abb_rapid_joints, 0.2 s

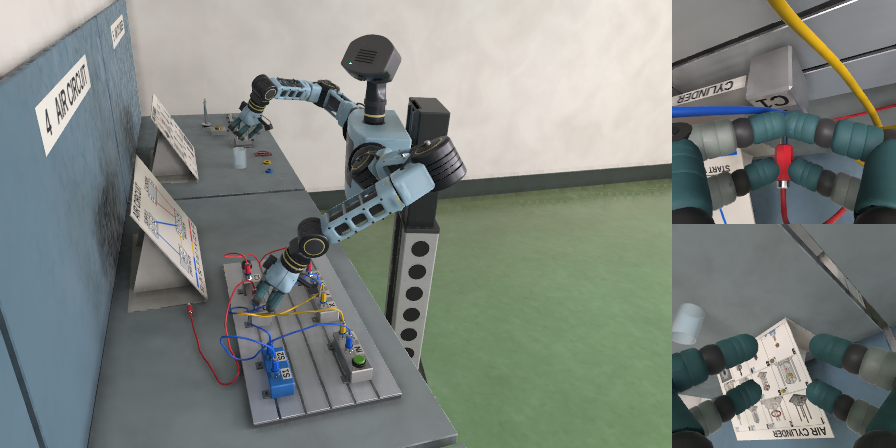R joints 112 70 -94 120 75 -95 -12, 488 -327 1043, 43 -25 -87, 52 86 0, 29, tips 19 -23 109, 19 23 109, -19 23 109, -19 -23 109. L joints 45 129 -75 129 -71 23 75, 345 473 895, 55 -8 -83, 14 99 0, 0, tips 19 5 107, 19 -5 107, -19 -11 107, -19 11 107. Torso joints 642. Base. Camera 230 1427 1586, -5 -89 -45, -100 4 4
T_ROB_R: MoveAbsJ [111.7,70.0,-94.2,119.6,75.1,-94.8,-12.3], vmax, fine, tool0;
T_ROB_R: g_MoveTo 29.4;
T_ROB_R: Set_thumb [18.6,-22.8,109.0];
T_ROB_R: Set_index [18.6,22.8,108.9];
T_ROB_R: Set_middle [-18.6,22.9,109.3];
T_ROB_R: Set_ring [-18.6,-23.3,109.4];
T_ROB_L: MoveAbsJ [44.9,129.5,-75.1,129.2,-71.1,23.1,75.0], vmax, fine, tool0;
T_ROB_L: g_MoveTo 0.0;
T_ROB_L: Set_thumb [18.6,4.9,107.2];
T_ROB_L: Set_index [18.6,-5.0,106.7];
T_ROB_L: Set_middle [-18.6,-10.7,107.3];
T_ROB_L: Set_ring [-18.6,10.5,107.2];
Set_torso [642.0];
Set_base [0.0,0.0,0.0];

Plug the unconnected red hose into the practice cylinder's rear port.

T_ROB_R: MoveAbsJ [111.7,69.9,-94.2,119.5,75.1,-94.8,-12.3], vmax, fine, tool0;
T_ROB_R: g_MoveTo 29.1;
T_ROB_R: Set_thumb [18.6,-22.8,108.9];
T_ROB_R: Set_index [18.6,22.7,108.7];
T_ROB_R: Set_ring [-18.6,-23.4,109.3];
T_ROB_L: MoveAbsJ [43.8,128.4,-75.6,128.7,-72.2,21.8,75.7], vmax, fine, tool0;
T_ROB_L: Set_thumb [18.6,-4.1,99.2];
T_ROB_L: Set_index [18.6,9.0,94.7];
T_ROB_L: Set_middle [-18.6,5.4,95.3];
T_ROB_L: Set_ring [-18.6,-4.5,95.2];
Set_base [0.1,0.0,0.0];
